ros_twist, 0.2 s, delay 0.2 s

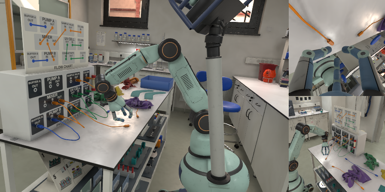R 373 3 67, -30 -53 -79, -41 -68 61, 32, tips 0 -24 146, 21 12 147, -21 12 146. Base. Camera 10 928 455, 27 -93 -25, -95 -29 8

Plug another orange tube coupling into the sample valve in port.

twist: {linear: {x: -0.001, y: -0.002, z: -0.012}, angular: {x: -0.03, y: 0.03, z: -0.03}}
gripper: {position: 0.032}
thumb: {thumb_x: 0.000, thumb_y: 0.000, thumb_z: 0.000}
index: {index_x: 0.000, index_y: 0.000, index_z: 0.000}
middle: {middle_x: 0.000, middle_y: 0.000, middle_z: 0.000}
cmd_vel: {linear: {x: 0.000, y: 0.000}, angular: {z: 0.00}}
